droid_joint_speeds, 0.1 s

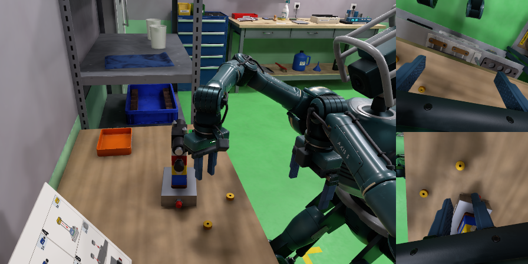R joints 120 13 -108 72 -59 90 -53, 508 -45 177, 0 0 -100, 95 30 0, 30. L joints 104 32 -68 124 118 -106 98, 289 94 187, 0 0 -100, 0 100 0, 110. Torso joints 252. Base. Camera 734 556 646, -28 -83 -48, -95 30 3

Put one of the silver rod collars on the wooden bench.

[0.26, 0.11, 0.04, -0.36, 0.14, 0.41, 0.12, 0.72, 0.00, -0.01, 0.00, 0.00, 0.00, 0.00, 0.01, 0.00, 0.000, 0.000, 0.000, 0.00]
